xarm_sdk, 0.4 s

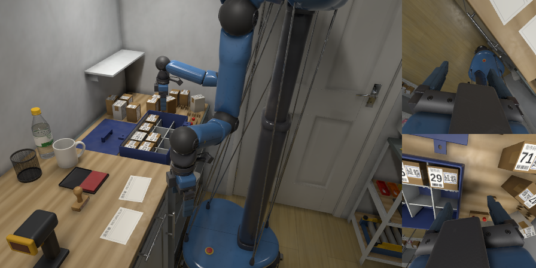R 452 -182 956, 0 1 -100, 33 -94 -1, 83. L 160 510 1000, 0 0 -100, 56 -83 0, 94. Base. Camera 11 1117 1639, 14 -83 -53, -98 -21 6
right.set_servo_cartesian([451.7, -181.9, 956.1, -179.4, 0.1, 19.2])
right.set_gripper_position(750)
left.set_servo_cartesian([160.0, 510.2, 999.9, 180.0, 0.2, 34.3])
left.set_gripper_position(850)
base.move(0.0, 0.0, 0.0)

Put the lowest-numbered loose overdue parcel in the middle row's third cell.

right.set_servo_cartesian([468.0, -296.5, 967.9, -180.2, 0.2, -17.3])
left.set_servo_cartesian([160.1, 510.0, 1000.1, 180.0, 0.2, 34.3])
